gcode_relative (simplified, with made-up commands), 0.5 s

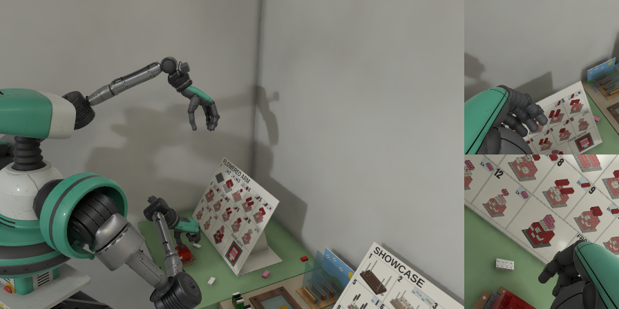R 451 -175 69, 10 -2 -100, 87 -48 9, 23, tips 16 21 124, 15 75 125, 6 43 74, -10 40 66, -22 39 60. L 507 -196 500, -27 -22 -94, -82 57 10, 45, tips 15 -17 124, 21 -77 125, 4 -77 125, -13 -77 122, -28 -80 109. Base. Camera -427 -862 878, 79 47 -38, 52 -85 3

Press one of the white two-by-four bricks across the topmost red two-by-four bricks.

T1 G91 G1 X0.2 Y0.2 Z23.4 A-0.2 B0.4 C0.0 S26.1
T1 M100 (thumb) 0.3 -0.2 1.3
T2 G91 G1 X0.0 Y0.0 Z0.0 A0.0 B0.0 C0.0 S45.1
M100 (base) 0.5 -0.1 0.0
